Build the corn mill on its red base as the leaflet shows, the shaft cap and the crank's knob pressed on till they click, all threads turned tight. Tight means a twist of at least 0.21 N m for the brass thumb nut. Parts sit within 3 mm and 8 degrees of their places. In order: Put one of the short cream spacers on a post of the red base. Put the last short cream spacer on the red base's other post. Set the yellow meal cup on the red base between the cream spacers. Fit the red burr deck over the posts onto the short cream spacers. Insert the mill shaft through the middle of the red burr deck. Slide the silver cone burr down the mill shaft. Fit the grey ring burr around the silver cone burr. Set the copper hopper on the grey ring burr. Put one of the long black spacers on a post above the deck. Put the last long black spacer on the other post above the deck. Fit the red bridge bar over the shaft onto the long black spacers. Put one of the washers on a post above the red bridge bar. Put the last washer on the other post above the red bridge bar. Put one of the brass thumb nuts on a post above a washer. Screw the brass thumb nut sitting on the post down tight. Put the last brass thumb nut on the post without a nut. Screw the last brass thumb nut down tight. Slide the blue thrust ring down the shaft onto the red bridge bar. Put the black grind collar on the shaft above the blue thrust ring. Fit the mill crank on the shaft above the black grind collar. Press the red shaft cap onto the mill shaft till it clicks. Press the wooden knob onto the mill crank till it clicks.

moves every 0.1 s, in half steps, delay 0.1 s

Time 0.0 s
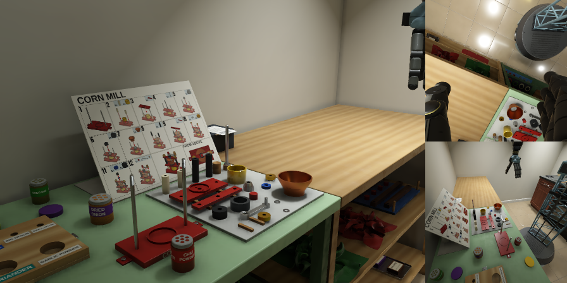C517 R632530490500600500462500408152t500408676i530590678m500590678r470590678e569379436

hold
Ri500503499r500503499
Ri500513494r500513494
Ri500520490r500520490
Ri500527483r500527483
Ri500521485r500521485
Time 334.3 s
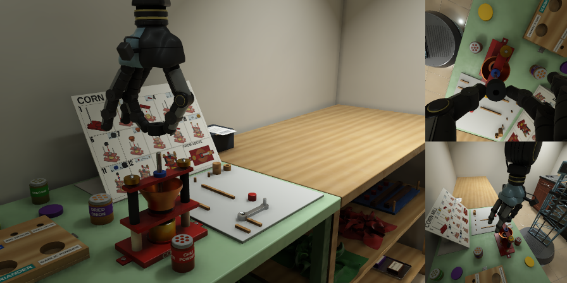C517 R475544432500600500409500540031t500471676i530595677m500526678r470594677e542381418

R500534500503500501500e485520506
R502530499503500501500e486518503
R502526499
R500520500
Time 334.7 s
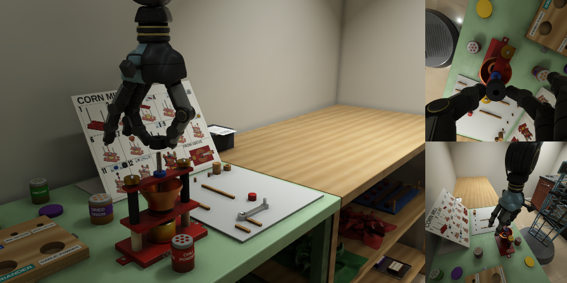C517 R475551431499600501409499541031t500471676i530595677m500526678r470594677e539385419

R500514500
R500508500
hold
hold
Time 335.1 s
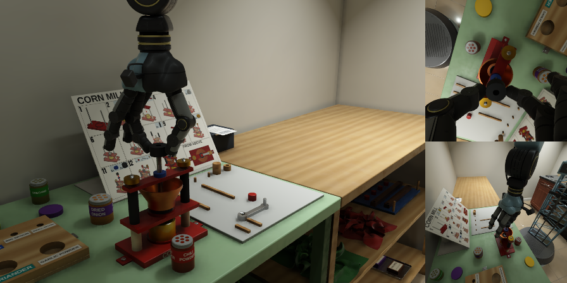C517 R475554431499600501409499541031t500471676i530595677m500526678r470594677e537387419

hold
R500518500
R500536500
R500546500
R498540501
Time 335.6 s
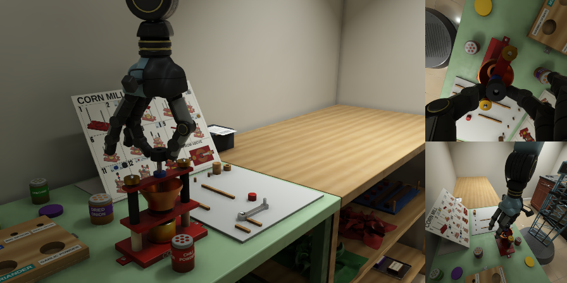C517 R475558431499600501409499541031t500471676i530595677m500526678r470594677e535390420

R502524499
hold
R500500500
hold
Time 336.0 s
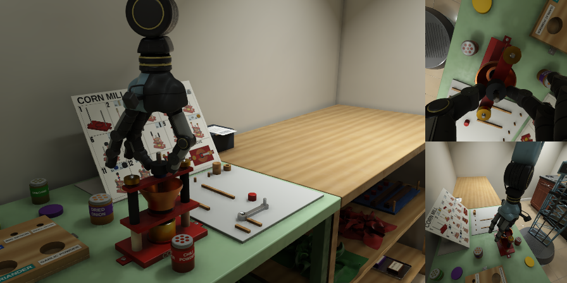C517 R475563431499600501409499540031t500471676i530595677m500526678r470594677e532393420

hold
hold
hold
Rt500503499m500495498
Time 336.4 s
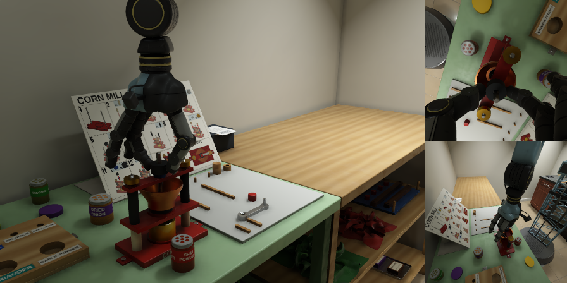C517 R475563431499600501409498540031t500471676i530595677m500526678r470594677e532393420

Rt500501500m500499500
Rt500499500m500501500
hold
Rt500499500m500501500
Rt500498500
Rt500494500i500502499m500505500r500502499
Rt500492500i500515491m500508500r500515492
Rt500490500i500517491m500510500r500517491
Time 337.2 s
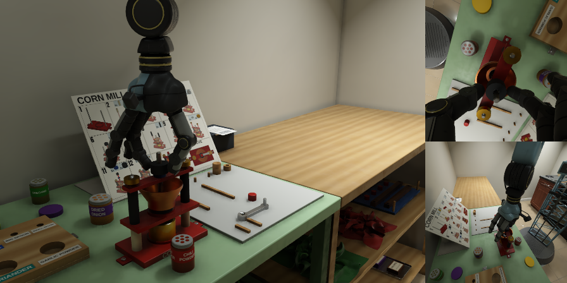C517 R475563431499600501409498540041t500467676i530596676m500530679r470595676e532393420

Rt500489500i500516490m500511500r500516490
Rt500488500i500515489m500511500r500515489
Rt500488500i500506495m500511500r500513491
Rt500488500i500507494m500512500r500510492
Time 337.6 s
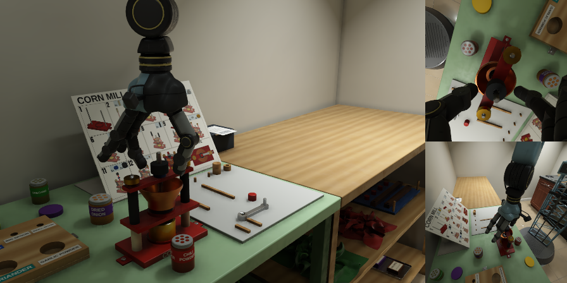C517 R475563431499600501409498540066t500454676i530615665m500543679r470617663e532393420

Rt500487500i500504496m500512500r500505496
Rt500487500i500506495m500512500
Rt500487500i500505496m500511500
Rm500508499
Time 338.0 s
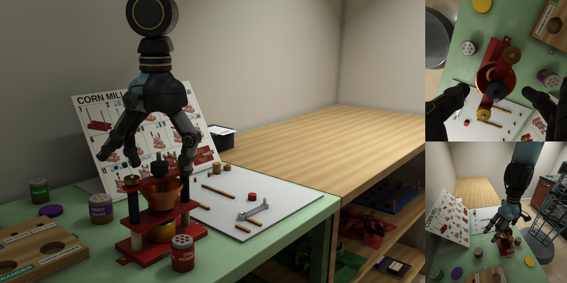C517 R475563431499600501409498540095t500440676i530616664m500558679r470624657e532393420

Ri500505496
Ri500505496
Ri500505496m500501500
Ri500504496
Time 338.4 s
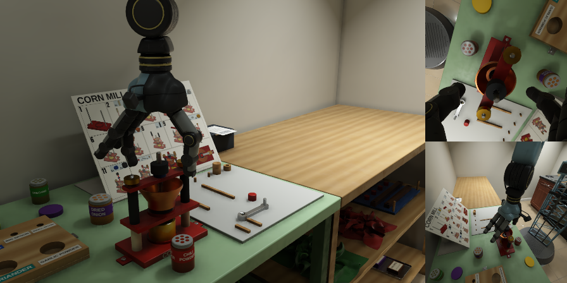C517 R475563431499600501409498540107t500434676i530621660m500564678r470624657e532393420

hold
hold
R500498500
R500486500
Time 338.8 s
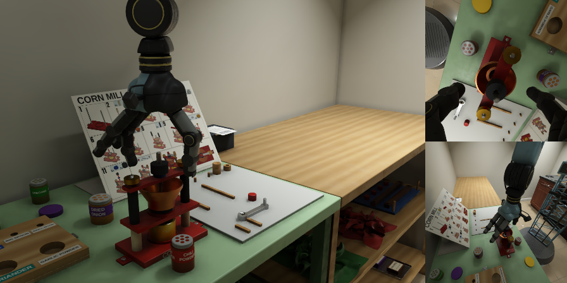C517 R475563431499600501409498540108t500433676i530624657m500565678r470624657e532393420

R503466501500498500500
R514446508500492500500
R530436517500482500500
R551448528499466498500
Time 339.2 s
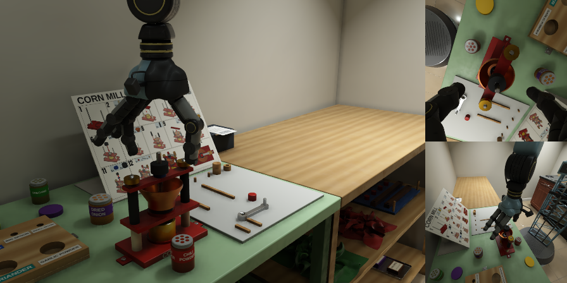C517 R476556432499600501407498537108t500433676i530624657m500564678r470624657e536389420

R570472540499452498500
R584496548499444496500
R590506552499442496500
R590512552499440496500e573506565
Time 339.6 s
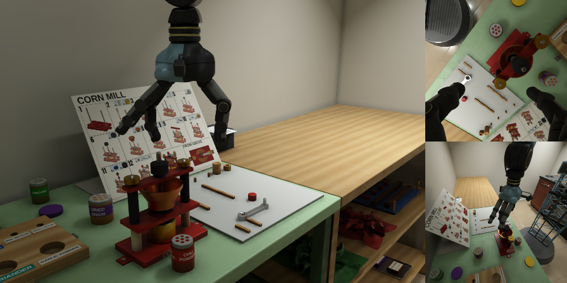C517 R490551440500600501400500504108t500433676i530624657m500565678r470624657e549383427

R592518551499440498500
R591526549499440498500
R589530550501440497500
R586542547500442496500
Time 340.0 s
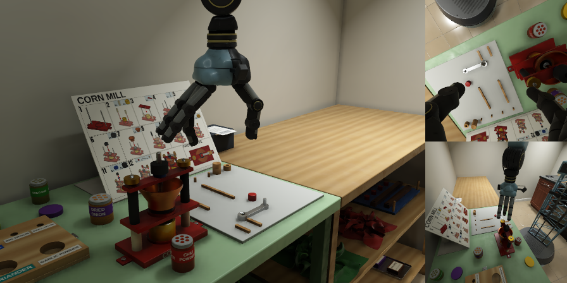C517 R509555450501600500407501463108t500433676i530624657m500564678r470624657e563384438

R579556545501446497500
R565576536501458497500
R543594523502472499500e476562532
R519602510502486499500e451572524
